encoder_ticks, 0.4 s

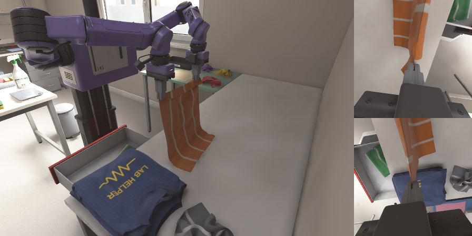R joints 115 24 74 97 -37 -99 7, 468 -35 1111, 0 0 -100, 100 3 0, 3. L joints 134 51 51 112 -36 -96 -10, 459 223 1112, -1 0 -100, -100 -3 1, 2. Torso joints 828. Base. Camera 935 -549 1416, -52 69 -50, 79 61 0
3358,2315,2889,3154,1625,921,2132,3,3577,2625,2631,3321,1633,959,1938,2,828,0,0,2048

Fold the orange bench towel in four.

3313,2346,2868,3277,1565,990,2187,0,3558,2685,2586,3448,1560,1014,1980,2,828,0,0,2048
